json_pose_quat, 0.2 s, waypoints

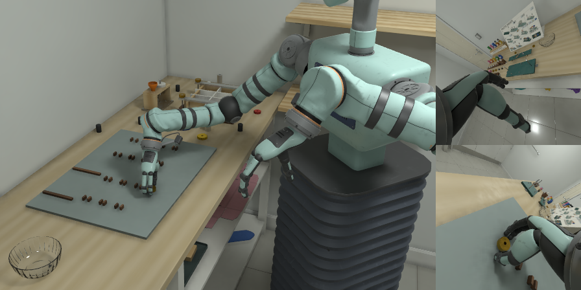R 540 -246 24, 0 1 -100, 60 80 0, 40, tips 13 13 104, 20 65 105, 5 65 105. L 484 316 361, 0 0 -100, -100 0 0, 81, tips 13 10 103, 18 -89 104, 3 -90 105. Base. Camera 876 921 828, -38 -79 -48, -91 42 2
{"right": {"position": [0.540, -0.246, 0.024], "rotation": [0.001, -0.314, -0.949, -0.003], "gripper": 0.040, "thumb": [0.013, 0.013, 0.104], "index": [0.020, 0.065, 0.105], "middle": [0.005, 0.065, 0.105]}, "left": {"position": [0.484, 0.316, 0.361], "rotation": [0.001, 0.708, -0.707, 0.000], "gripper": 0.081, "thumb": [0.013, 0.010, 0.103], "index": [0.018, -0.089, 0.104], "middle": [0.003, -0.090, 0.105]}, "base": [0.000, 0.000, 0.000]}

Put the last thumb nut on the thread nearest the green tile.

{"right": {"position": [0.540, -0.246, 0.025], "rotation": [0.001, -0.314, -0.949, 0.003], "gripper": 0.030, "thumb": [0.013, 0.018, 0.104], "index": [0.020, 0.060, 0.105], "middle": [0.005, 0.060, 0.105]}, "left": {"position": [0.485, 0.316, 0.361]}, "base": [0.000, -0.001, 0.000]}
